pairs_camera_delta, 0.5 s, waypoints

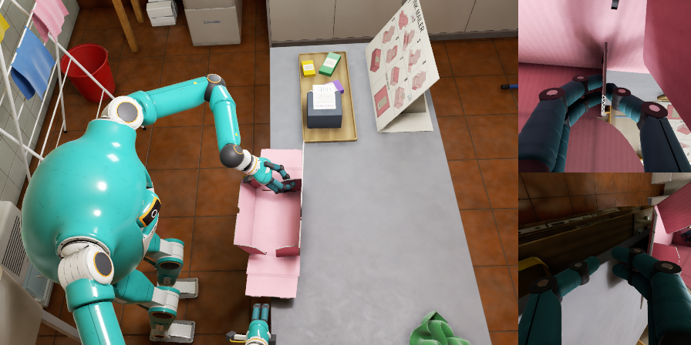R 9 403 1358, 10 -23 97, 0 -97 -23, 14, tips 0 -14 143, 12 16 145, -12 17 145. L 96 33 1561, 76 35 55, 0 -84 54, 0, tips 0 6 145, 12 -8 146, -12 -8 146. Base. Camera 1386, -7 -54 -84

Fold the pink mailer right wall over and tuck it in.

R: position x=+0 y=-1 z=-1 rotation rx=+0.0 ry=-0.1 rz=+0.0 grip=+6 thumb thumb_x=+0 thumb_y=-5 thumb_z=+2 index index_x=+0 index_y=+2 index_z=+1 middle middle_x=+0 middle_y=+1 middle_z=+2 | L: position x=+1 y=+0 z=+1 rotation rx=+0.1 ry=+0.0 rz=+0.0 thumb thumb_x=+0 thumb_y=-22 thumb_z=-13 index index_x=+0 index_y=+17 index_z=-8 middle middle_x=+0 middle_y=+18 middle_z=-9 | base forward=+1 left=+0 turn_left=+0.0
